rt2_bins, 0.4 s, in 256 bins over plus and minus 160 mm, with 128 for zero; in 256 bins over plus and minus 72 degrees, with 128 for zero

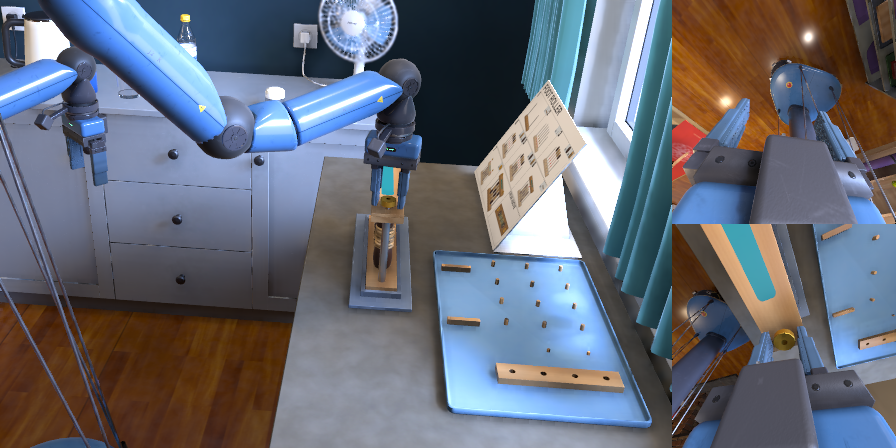R 628 -293 206, 0 0 -100, 65 -76 0, 37. L 256 233 144, 0 0 -100, 10 -100 0, 94. Base. Camera -234 -1254 832, 54 70 -47, 80 -59 4

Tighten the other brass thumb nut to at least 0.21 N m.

0 128 128 127 128 128 213 155 128 128 128 128 128 128 0 128 128 128
